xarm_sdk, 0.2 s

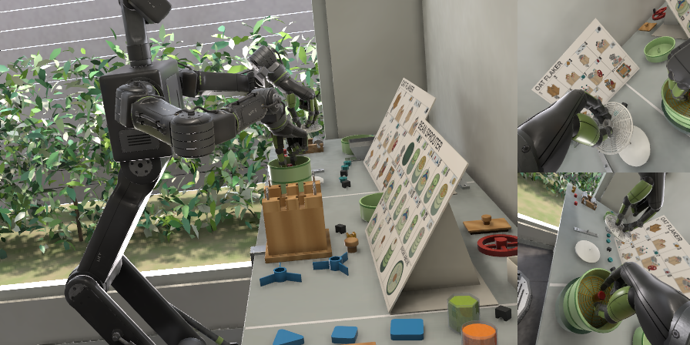R 411 -123 122, 0 1 -100, 50 87 0, 14, tips 15 26 124, 16 67 126, 6 44 74, -10 40 66, -21 39 60. L 460 51 196, -1 1 -100, -98 18 1, 10, tips 15 -33 124, 24 -58 126, 7 -58 125, -10 -43 56, -22 -41 51. Base. Camera 487 -1898 583, -9 96 -26, 99 6 -13
right.set_servo_cartesian([410.6, -122.9, 122.1, 179.8, -0.3, 150.2])
right.set_gripper_position(127)
right.move_thumb(15.1, 26.0, 124.0)
right.move_index(15.6, 67.0, 125.7)
right.move_middle(6.2, 43.7, 74.1)
right.move_ring(-9.8, 40.2, 66.0)
right.move_little(-21.1, 38.6, 59.8)
left.set_servo_cartesian([460.3, 50.8, 195.6, 179.4, 0.2, -100.1])
left.set_gripper_position(92)
left.move_thumb(14.6, -32.7, 124.3)
left.move_index(23.8, -57.9, 125.7)
left.move_middle(6.5, -58.3, 125.1)
left.move_ring(-9.9, -42.8, 55.8)
left.move_little(-21.7, -41.4, 50.8)
base.move(0.0, 0.0, 0.0)

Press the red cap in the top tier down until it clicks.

right.set_servo_cartesian([410.3, -122.4, 121.5, 179.7, -0.2, 150.2])
right.set_gripper_position(131)
right.move_thumb(15.0, 26.0, 124.0)
right.move_index(15.4, 67.2, 125.7)
right.move_middle(6.1, 43.7, 73.9)
right.move_ring(-10.0, 40.8, 65.4)
right.move_little(-20.8, 38.6, 59.9)
left.set_servo_cartesian([460.4, 50.8, 195.5, 179.4, 0.3, -100.1])
left.set_gripper_position(0)
left.move_thumb(16.2, -44.6, 120.6)
left.move_index(22.3, -51.1, 123.4)
left.move_middle(6.0, -52.4, 122.3)
left.move_ring(-10.0, -42.2, 56.0)
left.move_little(-21.2, -41.0, 51.0)
base.move(0.2, 0.1, 0.0)
